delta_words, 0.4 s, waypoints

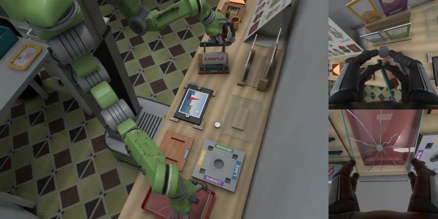R -2 879 131, 27 96 -12, 42 0 91, 126, tips 19 -71 147, 18 71 147, -18 71 147, -18 -71 147. L 186 795 796, 57 82 7, -45 38 -81, 20, tips 18 19 147, 18 -17 146, -18 -10 144, -18 10 144. Base. Camera 986, -10 86 50, 99 11 0

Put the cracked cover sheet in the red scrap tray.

R left 5 down 8 away 6 tipaway 0 close 15t500528505i500460505m500457505r500544505 L right 0 tipaway 0 close 16t500489496i503516494m500508497r500492497 B500500500
